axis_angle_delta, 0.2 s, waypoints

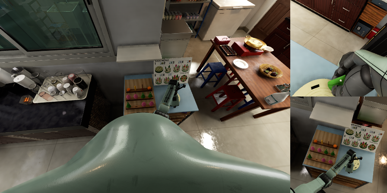R 512 -338 71, 29 -17 -94, -96 -1 -29, 6, tips 20 43 148, 31 67 150, 9 67 149, -13 51 68. Camera 97 -6 952, 50 -4 -86, -8 -100 0

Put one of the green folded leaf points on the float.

position: 0.0 0.0 0.0; gripper: 0.0; thumb: 0.0 0.2 -0.1; index: 0.0 -0.1 0.0; middle: 0.0 -0.1 0.0; ring: 0.0 0.0 0.0
